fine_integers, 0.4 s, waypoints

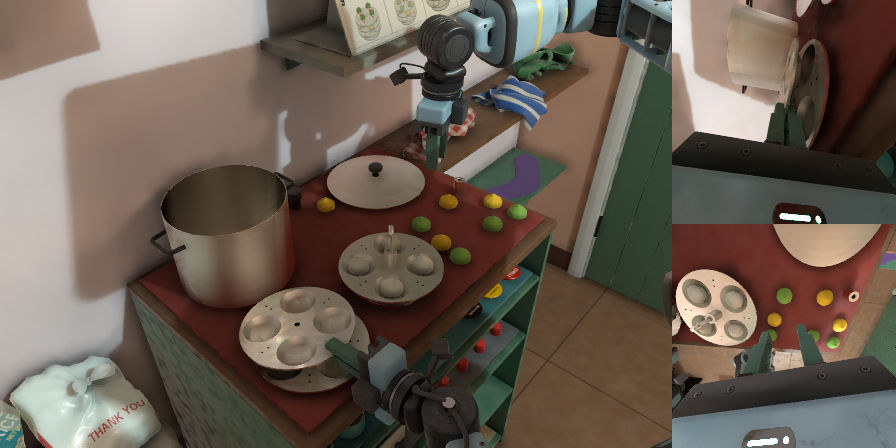R 431 -383 180, 1 0 -100, -13 -99 -1, 35. L 506 -17 49, 89 -45 -12, -10 6 -99, 3. Base. Camera 304 495 699, 28 -75 -60, -95 -32 -4
43149,-38271,17991,-31298,2111,-80,3548,50619,-1706,4852,-10139,16503,-14622,279,0,0,0

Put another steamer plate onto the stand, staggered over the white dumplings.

43160,-38265,18000,-31297,2109,-80,3548,49959,-3479,10114,-8971,17562,-15864,0,0,0,0
